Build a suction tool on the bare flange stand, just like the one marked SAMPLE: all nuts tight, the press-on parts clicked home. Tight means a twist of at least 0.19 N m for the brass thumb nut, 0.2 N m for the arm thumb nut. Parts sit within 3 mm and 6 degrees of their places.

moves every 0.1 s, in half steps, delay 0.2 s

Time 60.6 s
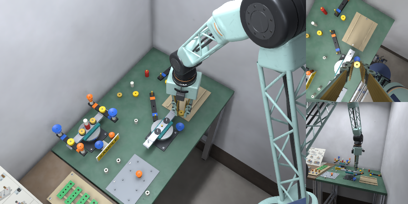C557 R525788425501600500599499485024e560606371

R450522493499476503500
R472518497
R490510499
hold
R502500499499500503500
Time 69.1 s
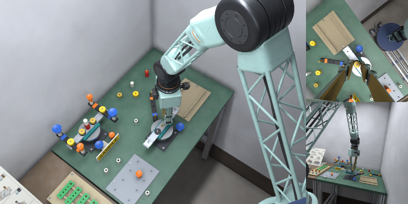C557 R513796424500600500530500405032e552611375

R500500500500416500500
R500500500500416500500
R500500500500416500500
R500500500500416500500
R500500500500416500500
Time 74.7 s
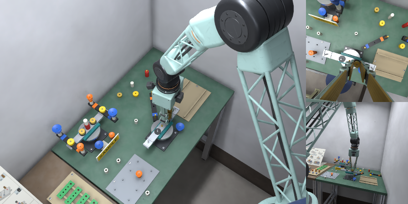C557 R513796423501600500552500585024e551611375

hold
R498498501500500500500
hold
R500500500500498500500
R502502499500472500500
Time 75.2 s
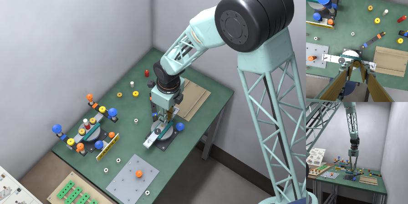C557 R512796424500600500557500582032e552611375

R502502499500440500500
R500500500500420500500
R500500500500416500500
R500500500500418500500
R500500500500418500500
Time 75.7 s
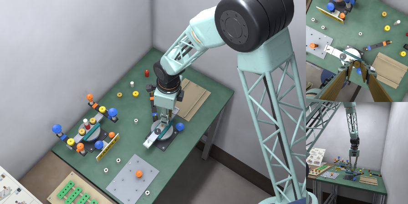C557 R513796424500600500515500599032e552611375

R500500500500416500500
R500500500500418500500
R500500500500418500500
R500500500500418500500
R500500500502418499500
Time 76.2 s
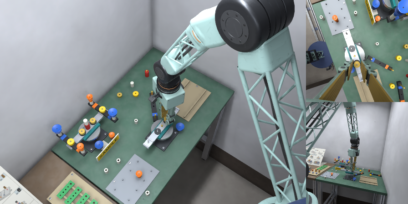C557 R513796424499600500449500586032e552611375

R500500500502418499500
R500500500500416500500
R500500500500418500500
R498500501500418500500
R500498500500418500500
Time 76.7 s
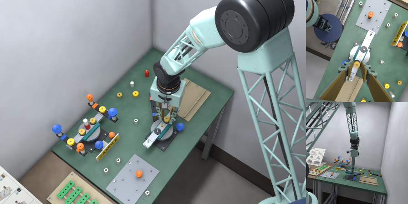C557 R513796424499600500402499518032e552611375

R501500502500418500500
R500500500500418500500
R500500500502418499500
R500500500502416499500
R500500500500416500500
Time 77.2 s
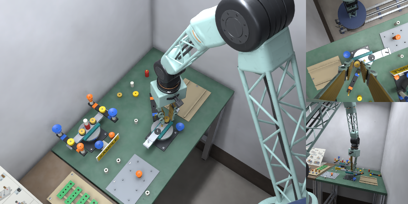C557 R513796424499600500416499446032e552611375

R500500500499418498500
R500500500500418500500
R499500498500418500500
R502500499500418500500
R500500500500418500500
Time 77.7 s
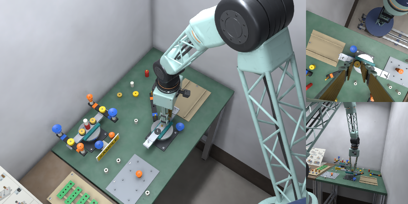C557 R513796424500600500478500402032e552611375

R500500500500418500500
R500500500500416500500
R500500500500416500500
R500500500500418500500
R500500500500418500500
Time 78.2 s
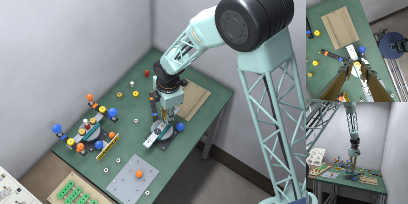C557 R513796423500600500545500411032e552611375

R500500500500418500500
R500500500500418500500
R500500500500418500500
R500500500500418500500
R500500500501432502500
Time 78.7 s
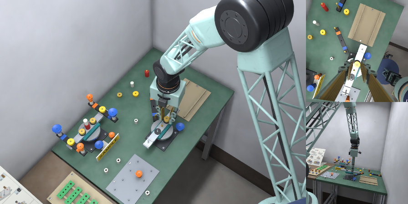C557 R513796424500600500597500475032e552611375

R500500500501456502500
R500500500500478500500
hold
hold
R500500500500502500486
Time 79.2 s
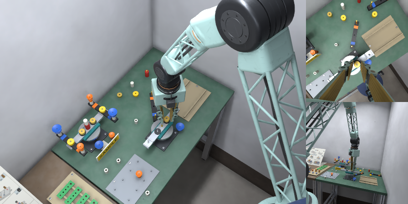C557 R513796423500600500598500518032e552611375

hold
hold
hold
hold
hold
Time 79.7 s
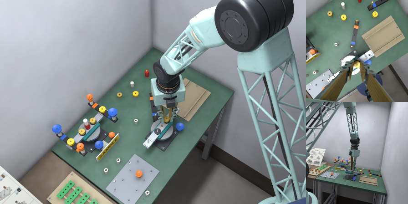C557 R513796424500600500598500518025e552611375

R500500500500534500504
R500500500500568500500
R500500500500582500500
R500500500500582500500
R500500500500582500500
R500500500500582500500
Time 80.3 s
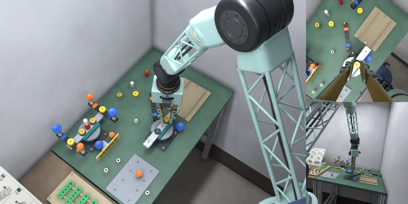C557 R513796424500600500596500472024e552611375

R500500500500584500500
R500500500500584500500
R500500500500582500500
R500498500500582500500
R500498500500582500500
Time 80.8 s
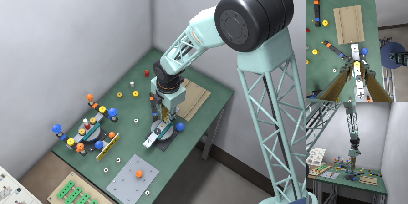C557 R513796424500600500555500417024e552611375

R500498500500582500500
R500498500500582500500
R500498500500584500500
R500498500500584500500
R500498500500582500500
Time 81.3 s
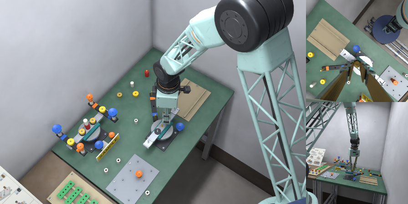C557 R513796423500600500483500402024e552611375

R500498500500582500500
R500498500500582500500
R500498500500582500500
R500498500500582500500
R500498500500584500500
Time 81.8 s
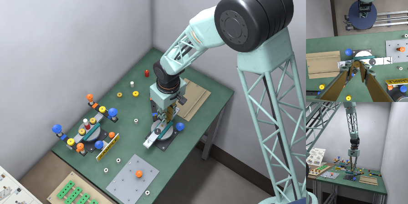C557 R513796423500600500419500441024e552611375

R500498500500584500500
R500498500500582500500
R500498500500582500500
R500498500500582500500
R500498500500582500500
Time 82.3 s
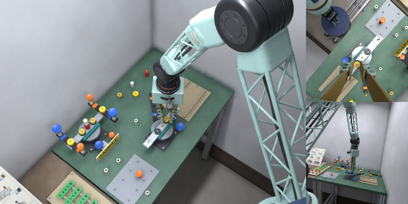C557 R513796423500600500402500522024e552611375

R500498500500582500500
R500498500500584500500
R500498500500584500500
R500498500500582500500
R500498500500582500500
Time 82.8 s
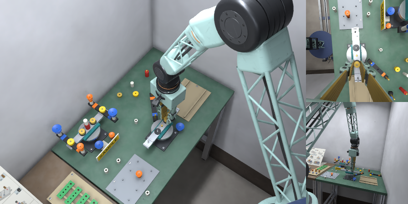C557 R513796423500600500439500579024e552611375

R500498500500582500500
R500498500500584500500
R500498500500584500500
R500498500500580500500
R500498500500562500500
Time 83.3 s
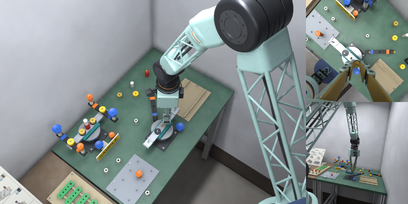C557 R513796424500600500511500599024e552611375

R500498500500540500510
R500498500500518500507
R500498500500506500500
hold
R500500500500498500500
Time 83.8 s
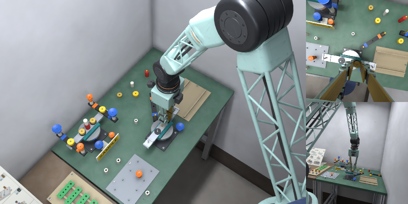C557 R513796424500600500556500583032e552611375

R500500500500472500500
R500500500500438500500
R500500500500420500500
R500500500500416500500
R500500500500418500500
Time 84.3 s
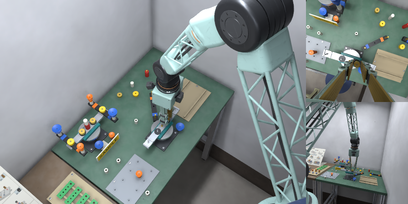C557 R513796424500600500530500595032e552611375

R500500500500418500500
R500500500500418500500
R500500500500416500500
R500500500500416500500
R500500500500418500500
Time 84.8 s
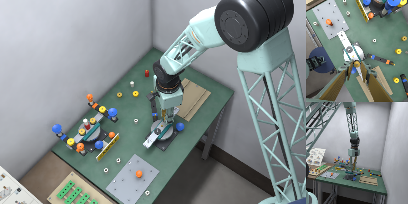C557 R513796424500600500463500593032e552611375

R500500500500418500500
R500500500500418500500
R500500500500418500500
R500500500500418500500
R500500500500418500500
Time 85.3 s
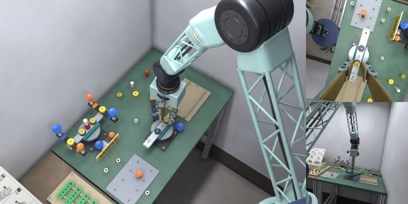C557 R513796424500600500406500534032e552611375

R500500500500418500500
R500500500500418500500
R500500500500418500500
R500500500500416500500
R500500500500416500500
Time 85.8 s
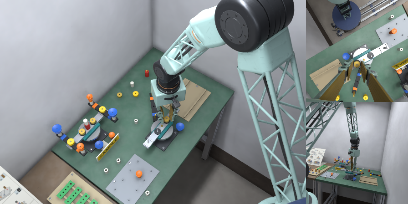C557 R513796423500600500409500459032e552611375

R500500500500418500500
R500500500502418499500
R500500500502418499500
R500500500500418500500
R501500502500418500500
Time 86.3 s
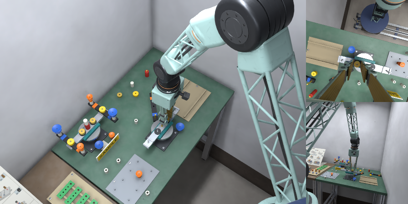C557 R513796424500600500456500410032e552611375

R500500500500418500500
R500500500500418500500
R500500500500416500500
R500500500500416500500
R500500500500418500500
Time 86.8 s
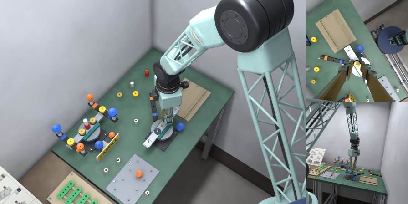C557 R513796424500600500531500405032e552611375

R500500500500418500500
R500500500500418500500
R500500500500418500500
R500500500500418500500
R500500500500418500500
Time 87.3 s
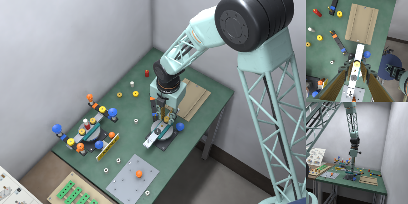C557 R513796424500600500592500460032e552611375

R500500500500432500500
R500500500500456500500
R500500500500480500500
R500500500500494500500
hold
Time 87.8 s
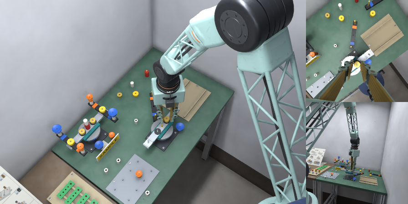C557 R513796424500600500598500517032e552611375

R500500500500500500486
hold
hold
hold
hold
hold
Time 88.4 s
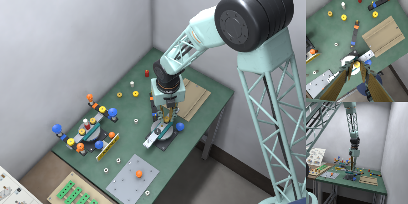C557 R513796424500600500598500519025e552611375

hold
R500500500500500500504
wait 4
R500500500500534500500
R500500500500568500500
R500500500500584500500
R500500500500584500500
R500500500500582500500
